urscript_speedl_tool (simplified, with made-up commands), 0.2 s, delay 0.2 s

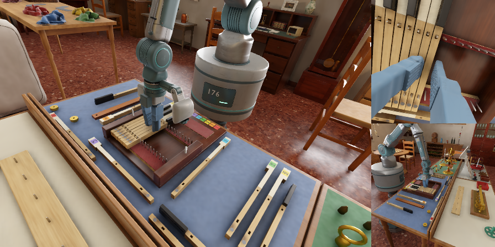R -66 413 513, 1 100 -2, 75 -2 -66, 17. Base. Camera 1196, 6 60 80, 100 -10 0

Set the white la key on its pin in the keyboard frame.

speedl(in_tool([-0.080, 0.029, -0.002, 0.01, 0.03, -0.73]), a=5)
rq_move(207)
set_base([0.000, 0.000, 0.00])
